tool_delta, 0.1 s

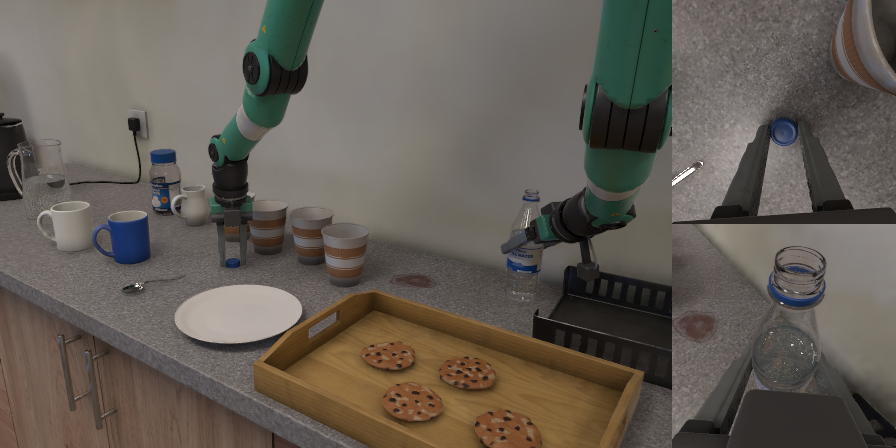R 344 371 979, -19 58 80, 97 0 23, 58. L -214 456 1118, -5 99 15, 97 1 24, 30. Base. Camera 472, 0 32 95, 100 0 0

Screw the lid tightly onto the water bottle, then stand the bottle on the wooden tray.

R509499495499501493496 L503501495503498508496 B500500500
